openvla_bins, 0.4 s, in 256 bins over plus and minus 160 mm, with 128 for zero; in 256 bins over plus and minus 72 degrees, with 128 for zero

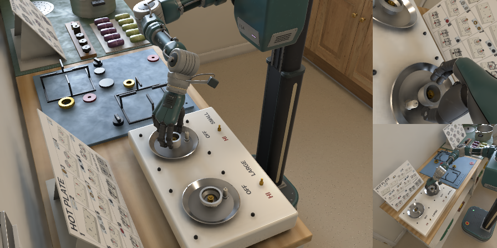R -38 39 1194, 2 76 65, -46 59 -67, 53, tips 15 13 124, 24 80 125, 7 81 125, -10 40 63, -21 39 58. Base. Camera 1767, -2 -76 -65

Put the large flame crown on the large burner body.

109 104 125 128 129 129 158 128 124 128 128 132 128 128 132 128 128 128 130 128 128 128 128 128 128
